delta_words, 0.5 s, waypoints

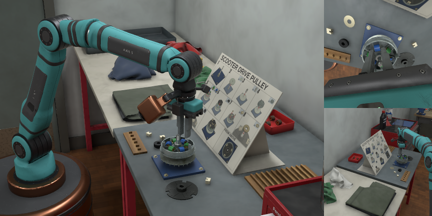R 66 674 1275, 0 100 0, 75 0 -66, 18. Base. Camera 786, 0 42 91, 100 1 0

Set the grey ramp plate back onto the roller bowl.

R left 8 up 9 near 98 tipaway 0 open 23 B500500500
